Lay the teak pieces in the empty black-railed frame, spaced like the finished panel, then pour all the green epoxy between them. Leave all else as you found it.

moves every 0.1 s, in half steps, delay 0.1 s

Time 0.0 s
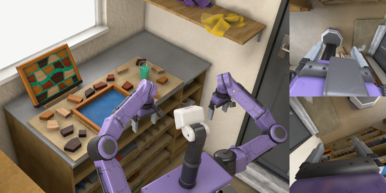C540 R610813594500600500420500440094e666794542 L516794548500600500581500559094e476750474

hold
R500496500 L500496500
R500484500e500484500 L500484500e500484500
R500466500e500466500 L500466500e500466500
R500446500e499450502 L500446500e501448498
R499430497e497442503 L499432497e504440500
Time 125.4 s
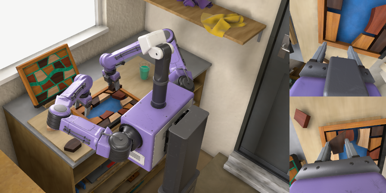C540 R472836660514597518578500438046e540748663 L432838610493600506577509437070e422767525

R499522433 L487500321485494483500e468492347
L487500323e480498339
L485500326495496496500
L486502335498496499500
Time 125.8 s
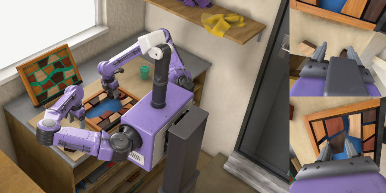C540 R472838652515597517576500435046e537747662 L429838582500600501579501438070e418766500

L489510360498496499500
L493518392498496499500
L496518434
hold
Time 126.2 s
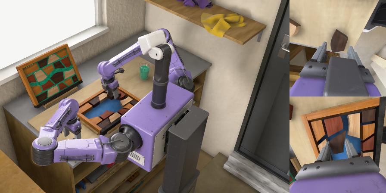C540 R472838652515597517576500435046e537747662 L428840562500600501580500440070e420767481

hold
L501502498
hold
hold
R497506497500510500500 L497506503500502500500
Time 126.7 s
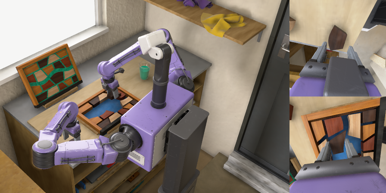C540 R472838652515597517576500435046e537747662 L427841561500600500580500440070e420767480

R495512496500516500500 L493512506500504500500
R495526496500518500500 L493522508e496516511
R497536497 L494532504500504500500
R499544497 L497536503
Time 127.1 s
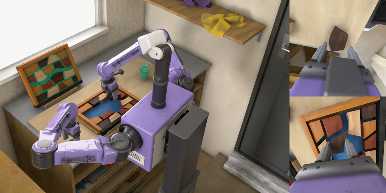C540 R471842651516597516571500429046e534748661 L426844562500600500579500439070e420769481

R501544498 L500536500
R500534500 L500528500
R500524500 L500520500
hold
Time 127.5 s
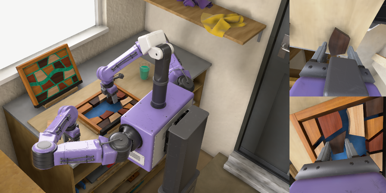C540 R471848651516597515570500429046e532751661 L426849562500600500579500438070e420771482

R500506500500500500503 L500504500500500500497
hold
L501500498500500500497
hold
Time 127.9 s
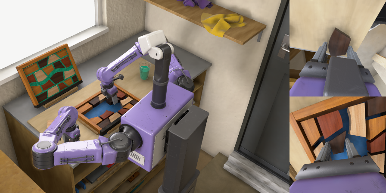C540 R471849651516597515570500429049e532751661 L426849562500600500579500438063e419771482

L500500500500500500497
hold
L500500500500500500497
hold
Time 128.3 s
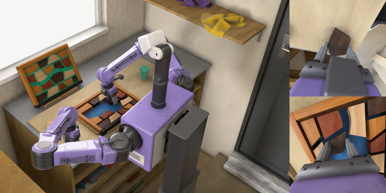C540 R471849651516597515570500429049e532751661 L426849562500600500579500438060e419771482

R500498500499500502500 L500498500500500500497
R500496500497500514500 L500486500
R499492497493500527500 L500470500
R501488498489498539500e585510536 L502448501
R501488498489498543500e591518536 L502432501
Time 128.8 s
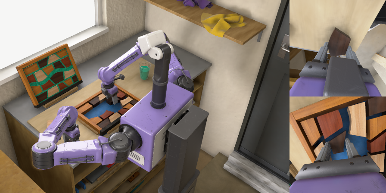C540 R471848651508599514570504429049e538751664 L426847562500600500579500438060e420770481

R501488498495498535500 L505430504
R499492497501502524500 L504438506
R499496502504514512500 L505460509
R502500505502530505500 L506480511e498492510
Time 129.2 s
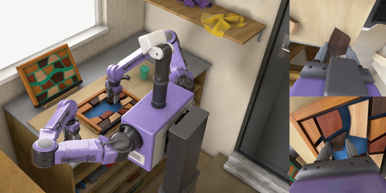C540 R471846651490599511569515429049e548752667 L427836563500600500579500438060e420765481

R504500510502542501500 L510494517e495500517
R506500511500546500500 L513498520
R505500509500534500500 L516498526
R502500505500520500500 L518498526
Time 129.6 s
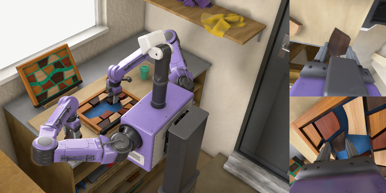C540 R472846652491599514552517416049e547751666 L428835565500600500579500438060e420765484

R498500506 L519500529
R492500510 L522500532
R489500511 L524500537
R489500511 L525500540
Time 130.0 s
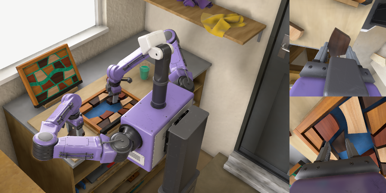C540 R471846653492599515547517413049e546750666 L431835570500600500579500438060e419764490

L528500543e495498550
R497498503 L532500549e496498554
R500492500 L541498566500502500500e498496575
R501484496 L553498583e503494596
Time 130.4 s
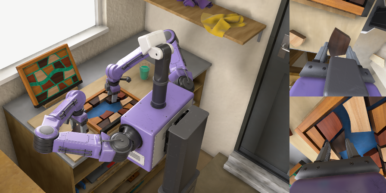C540 R470846655492599514547516413049e545750666 L436835577500600500579500438060e418763499

R503474497494500498500 L563498600e511490614
R503466499490500494500 L570500610502502501500e518494621
R499464519484504491500 L575500616e528496625
R495466545482506491503 L575500616503502499500e537500624
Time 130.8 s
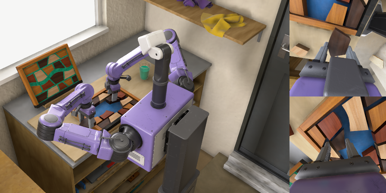C540 R471842654494599512547513413049e547749666 L446835593500600499578500437060e421762518

R489476588480514490500 L575498616e546504624
R482488626482518491500 L574498618502502501500e553510620
R477496655487522495500 L576498618502504501500
R475500666494524498500e469540507 L574500618
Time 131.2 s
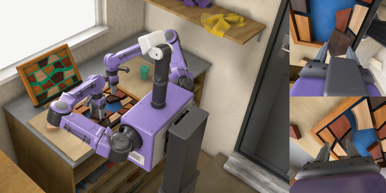C540 R469838668500600501541502409052e546753667 L458835611500600500577500436060e429763537

R475500671498524499500e456544502 L572502612
R475502666502524501500e443546497 L567504606
R478510642502520501500e438548493 L557514589
R483518607502516501500e445546491 L544522569
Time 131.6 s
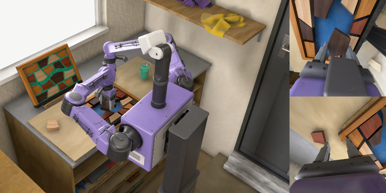C540 R465839695500600499528499404052e539760667 L469835629500600499576500435060e442766553

R489516565502510501500e464534494 L525520540
R495510530 L512512520
hold
L500500500
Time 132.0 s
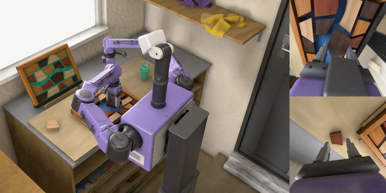C540 R463841706500600499523499403052e534764666 L474838636500600500576500435060e447768558

hold
L500500500500502500500
hold
hold
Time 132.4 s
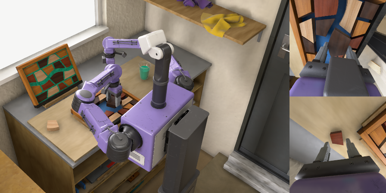C540 R463841706500600499523499403052e534764666 L474839636500600500576500435060e446768558

hold
R503504503 L499516497
R506510507 L496532499
R508522507500502500500 L496544499
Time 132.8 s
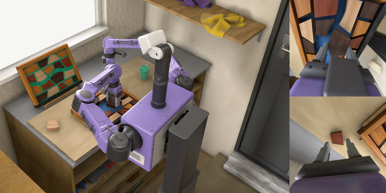C540 R464841706500600500523500403052e534765667 L474840636500600500576500435060e446769558

R505532504 L496544499
R504538501 L498538499
R503538499 L501530498e499524502
R501528498 L501520498e499520502
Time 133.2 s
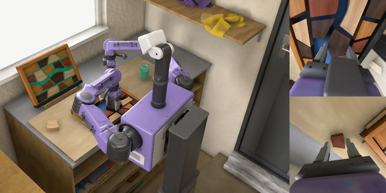C540 R464847707500600499522499402052e534767667 L473847636500600500576500435060e447772558

R500520500 Le498512499
L498504499
R500504500502500501497 L500502500500500500503
hold
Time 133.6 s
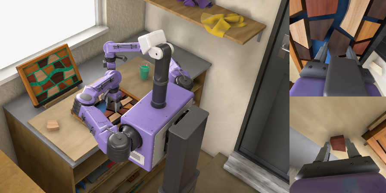C540 R464850707500600500522500402049e533768667 L473848635500600500576500435061e446774558

R500500500500500500497
R500500500
R500500500500500500497
hold
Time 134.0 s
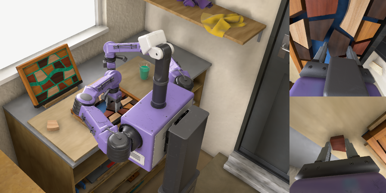C540 R464850707500600500522500402043e533768667 L473849636500600500576500435063e447774558

R500498500500500500497
hold
R500500500500500500497
hold
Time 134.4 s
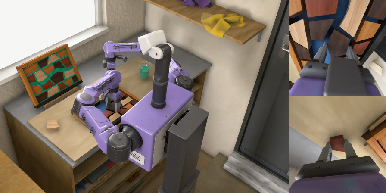C540 R464850707500600500522500402040e533768667 L473849636500600500576500435063e447774558

R501498498 L500498500499500497500
R501486498 L500492500493500491500
R500470500 L500486500487500484500
R500448500 L500484500485500483500
R500432500 L500488500489500485500
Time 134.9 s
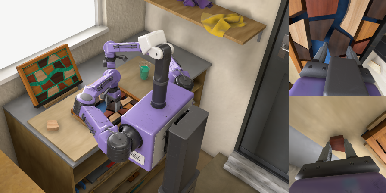C540 R464847707500600500522500402040e534766667 L473847636505600496576494435063e448775559

R500428496500498500500 L501494498493500491500
R499438491500494500500 L501498496
R497458486501492498500 L505500493
R496478483500488500500 L507500492
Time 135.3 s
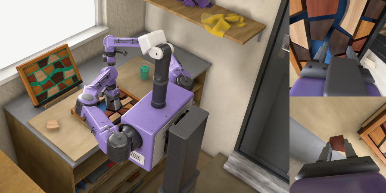C540 R464837706500600500524500403040e536761666 L473846635510599492575487435063e449776560

R493492480498486499500e506500500 L509500493
R494498476498482499500 L509500493
R494500472500480500500
R494500467500476500500
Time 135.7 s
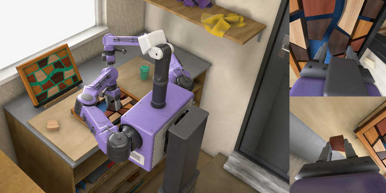C540 R463835703500600500531500405040e537761667 L475846634510599492575487435063e448775559

R491498464500474500500 L498492499
R490500460500472500500 L497484501
R487500456500468500500 L495474502503500503500
R487500452500466500500 L494466500507500509500
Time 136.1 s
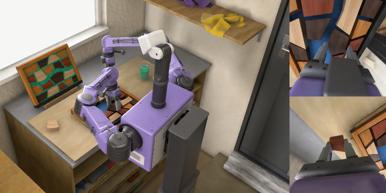C540 R462835697500600500545500411040e537760667 L475845634510599492575487435063e448774559

R486498449500464500500 L480464486510502513500
R487498441500458500500 L460466465512504513507e451464457
R482498422500444500500 L429476435511508511500e424470427
R473500399500428500500 L403486408509512510500e408476401
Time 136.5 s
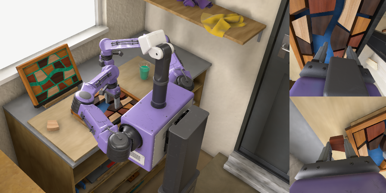C540 R460835689500600500562500422040e538758666 L471840632504600497575495434070e441768553

R468500380500414500500 L382494386504514506500e402484377
R464500367500406500500 L373498374503516503500e408494364
R466498364500402500500 L369500368500516500500e419502358
R466498364498402499500 L368500366498516499500e433506355
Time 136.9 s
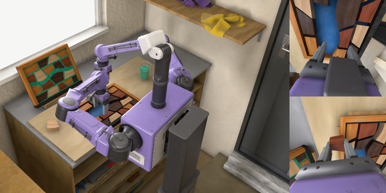C540 R454835671500600500591500458040e535758665 L453838615500600501570500428070e426767533

R466500364498402499500 L368502366498516499500e447510352
R466500364498402499500 L366502365497518501500e460514351
R465500361499400502500e449514477 L366502365497518501500e474516354
R467500362499400502500e446516472 L366502365498518499500e484516360
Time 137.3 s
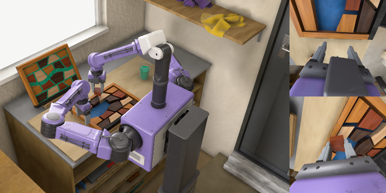C540 R449835649501600500599499512040e528759662 L431838594500600501563501422070e418769509

R467502366499404502500e443518469 L366500367498516499500e497516366
R470506376500410500500e440520466 L366500367498516499500e510518373
R475514395500424500500 L366500367497516501500e514520383
R480522419500442500500 L366502367497516501500
